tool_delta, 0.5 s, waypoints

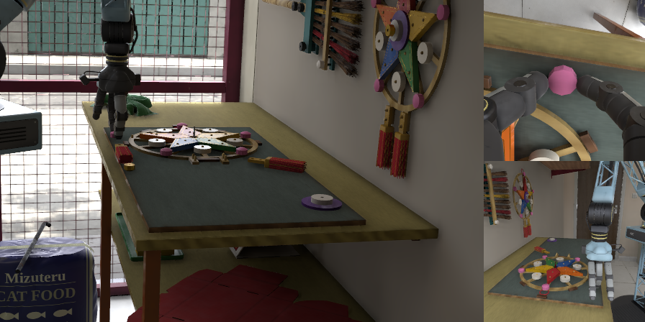R -323 482 2185, 0 100 -1, -36 1 93, 28, tips 0 -29 177, 30 125 157, 0 23 178, -30 124 157. Base. Camera 517, 1 25 97, 100 -5 0

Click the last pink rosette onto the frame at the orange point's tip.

R500502502499500500482t500514495i500486511m500483493r500486511 B500500500
